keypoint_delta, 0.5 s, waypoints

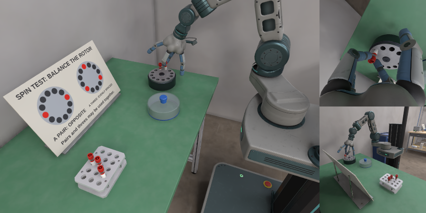R 11 515 935, -38 91 20, -45 0 -89, 11, tips 0 -16 157, 98 0 156, 0 15 157, -97 0 155. Camera 610, -2 65 76, 100 4 0

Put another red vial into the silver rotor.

R500511499495501491505501511t500509496i500500500m500485492r500500500
